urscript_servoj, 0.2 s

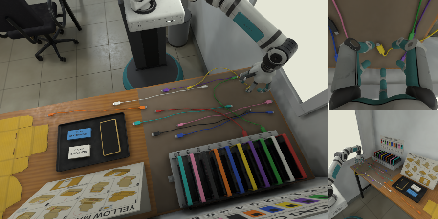R joints -36 61 45 7 75 -99, 633 450 875, -8 8 -99, -67 73 11, 74, tips 0 -45 146, 43 -14 146, 26 36 147, -26 36 147, -42 -14 146. Torso joints 595. Base. Camera 981 -56 1599, -38 6 -92, 20 98 -2
servoj([-0.6260, 1.0661, 0.7779, 0.1182, 1.3087, -1.7228])
rq_move(136)
set_thumb([0.000, -0.045, 0.146])
set_index([0.043, -0.014, 0.146])
set_middle([0.026, 0.036, 0.147])
set_ring([-0.026, 0.036, 0.147])
set_little([-0.042, -0.014, 0.146])
set_torso([0.595])
set_base([0.000, 0.000, 0.0000])

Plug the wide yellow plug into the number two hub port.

servoj([-0.6278, 1.0443, 0.8159, 0.1257, 1.2786, -1.6021])
rq_move(135)
set_thumb([0.000, -0.045, 0.147])
set_index([0.042, -0.013, 0.146])
set_middle([0.027, 0.036, 0.147])
set_ring([-0.027, 0.037, 0.146])
set_little([-0.043, -0.015, 0.146])
set_base([0.000, 0.000, -0.0001])
